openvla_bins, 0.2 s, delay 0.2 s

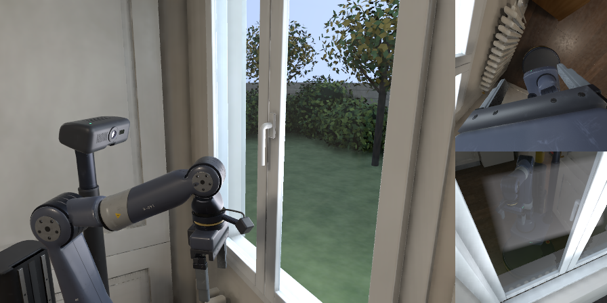R -29 267 675, 6 98 21, -28 21 -94, 106. Camera 1625, -1 -98 -22

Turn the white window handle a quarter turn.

144 120 139 123 123 99 239
